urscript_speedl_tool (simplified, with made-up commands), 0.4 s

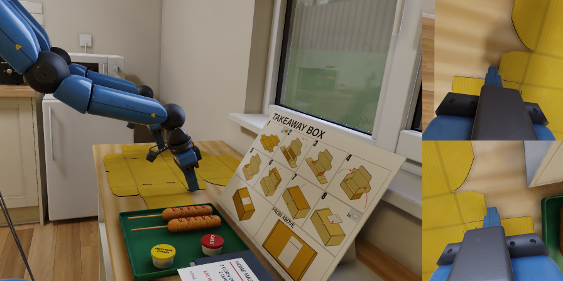R -25 396 936, 31 94 12, 36 0 -93, 0. L -175 397 1325, 32 94 12, 36 0 -93, 0. Base. Camera 417, 2 26 97, 100 -7 0

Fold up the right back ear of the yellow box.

right: speedl(in_tool([-0.054, 0.000, -0.009, 0.00, 0.00, 0.00]), a=5)
right: rq_move(255)
left: speedl(in_tool([-0.054, -0.001, -0.012, 0.00, 0.00, 0.00]), a=5)
left: rq_move(254)
set_base([0.000, 0.000, 0.000])
